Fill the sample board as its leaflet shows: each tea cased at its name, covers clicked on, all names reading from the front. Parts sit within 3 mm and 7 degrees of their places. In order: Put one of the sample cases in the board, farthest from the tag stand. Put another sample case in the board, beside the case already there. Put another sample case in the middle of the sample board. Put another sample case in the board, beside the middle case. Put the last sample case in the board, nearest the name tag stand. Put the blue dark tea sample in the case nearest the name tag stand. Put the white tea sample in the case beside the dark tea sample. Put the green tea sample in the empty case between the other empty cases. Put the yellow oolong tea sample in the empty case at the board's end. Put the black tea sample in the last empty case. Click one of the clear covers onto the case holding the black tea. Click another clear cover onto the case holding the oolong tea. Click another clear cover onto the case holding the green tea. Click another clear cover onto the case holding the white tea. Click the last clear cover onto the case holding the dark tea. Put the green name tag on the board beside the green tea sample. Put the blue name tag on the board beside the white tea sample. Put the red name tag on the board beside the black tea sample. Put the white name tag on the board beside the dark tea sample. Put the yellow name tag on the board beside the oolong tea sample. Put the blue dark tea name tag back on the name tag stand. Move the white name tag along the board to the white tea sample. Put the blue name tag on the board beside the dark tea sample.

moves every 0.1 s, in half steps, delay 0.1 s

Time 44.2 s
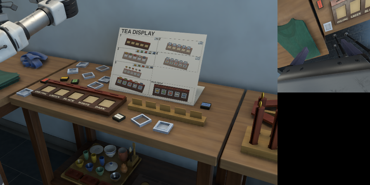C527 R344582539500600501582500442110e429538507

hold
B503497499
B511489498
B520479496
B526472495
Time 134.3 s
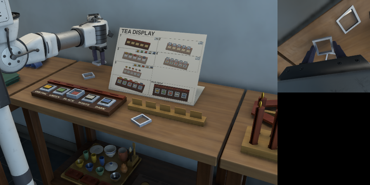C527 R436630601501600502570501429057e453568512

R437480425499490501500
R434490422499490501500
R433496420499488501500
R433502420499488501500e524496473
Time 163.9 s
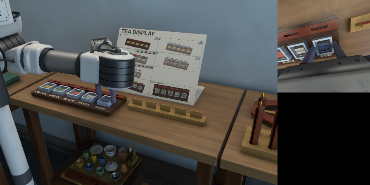C527 R459636499500600500589500454057e481566411

hold
hold
R500504500
R500508500
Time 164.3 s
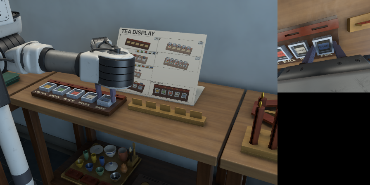C527 R459635499500600500589500454057e481565411

hold
hold
hold
R500502500500500500510
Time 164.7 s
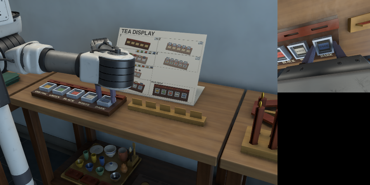C527 R459636499500600500589500454057e481566411

R500502500500500500509
hold
hold
R500490500
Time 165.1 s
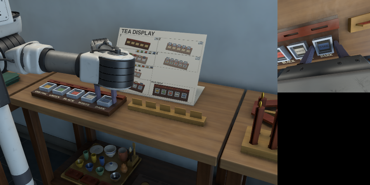C527 R459636499500600500589500454066e481566411

R500476500
R511462494500510500500
R531450489500526500500
R555452479500538500500
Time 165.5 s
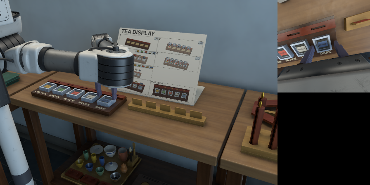C527 R461630498500600500586500449066e481564410

R579466469500542500500e483480455
R592480462500544500500e482484453
R596490461500546500500e479494459
R598496462500546500500e483496469
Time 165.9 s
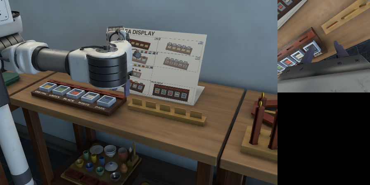C527 R478623491500600501566500425066e477560401

R599498464500546500500e487500476
R599500461499546499500e492500486
R598502460499546499500e494500491
R599502461499546499500e497502494
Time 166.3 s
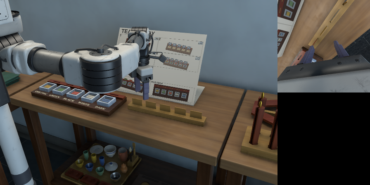C527 R496623484500600500540500409066e475560396

R598500462501546499500
R598500462501546499500e504500504
R598500462499546499500e507494513
R598502462499546499500e513498521
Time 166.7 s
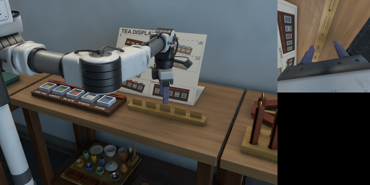C527 R520623475500600501502501400066e474560395

R596504464499546499500e514504523
R589508465499544499500e514504526
R578514468500540500500
R560518478501534499500
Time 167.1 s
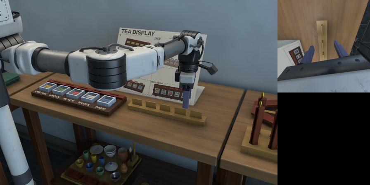C527 R538624468500600500473500404066e477561401

R534518489500526497500
R513514496499516499500
R503506500
hold
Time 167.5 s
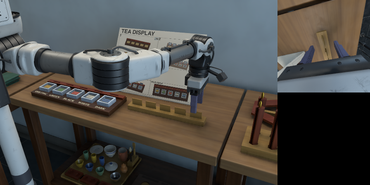C527 R547627465500600500454500411066e479563404

hold
hold
R501518501500500500460
R501536501500498500460
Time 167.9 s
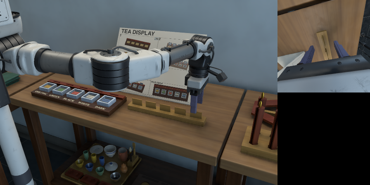C527 R547627465500600500454500411066e479563404

R500540503500498500460
R499530501
R500516500500500500464
hold
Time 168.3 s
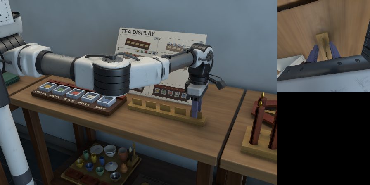C527 R547634465500600500455500411037e479567405

R500500500
hold
hold
hold
